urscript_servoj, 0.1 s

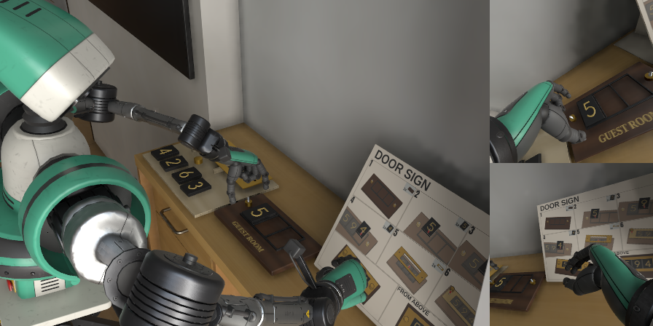R joints 13 108 -43 120 63 20 79, 454 -300 930, 26 76 -59, 97 -20 16, 13, tips 15 33 125, 24 61 125, 6 61 125, -10 40 66, -21 39 60. L joints 70 46 -77 121 33 -77 78, 492 71 887, 6 -11 -99, -100 0 -6, 54, tips 15 1 124, 15 -93 125, 7 -44 74, -10 -40 66, -21 -39 59. Torso joints 241. Base. Camera -96 -971 1701, 41 75 -52, 86 -51 -4
servoj([0.2307, 1.8798, -0.7540, 2.0927, 1.0974, 0.3493, 1.3755]) # right
rq_move(220) # right
set_thumb([0.015, 0.033, 0.125]) # right
set_index([0.024, 0.061, 0.125]) # right
set_middle([0.006, 0.061, 0.125]) # right
set_ring([-0.010, 0.040, 0.066]) # right
set_little([-0.021, 0.039, 0.060]) # right
servoj([1.2145, 0.8006, -1.3358, 2.1123, 0.5679, -1.3405, 1.3551]) # left
rq_move(111) # left
set_thumb([0.015, 0.001, 0.124]) # left
set_index([0.015, -0.093, 0.125]) # left
set_middle([0.007, -0.044, 0.074]) # left
set_ring([-0.010, -0.040, 0.066]) # left
set_little([-0.021, -0.039, 0.059]) # left
set_torso([0.241])
set_base([0.000, 0.000, 0.0000])

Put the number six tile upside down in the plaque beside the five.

servoj([0.2301, 1.8771, -0.7547, 2.0917, 1.0975, 0.3484, 1.3731]) # right
set_middle([0.006, 0.061, 0.126]) # right
servoj([1.2055, 1.0043, -1.3018, 2.2154, 0.6496, -1.2900, 1.2782]) # left
set_thumb([0.015, 0.000, 0.124]) # left
set_index([0.015, -0.094, 0.125]) # left
set_middle([0.007, -0.044, 0.073]) # left
set_torso([0.242])
set_base([0.000, 0.000, -0.0003])
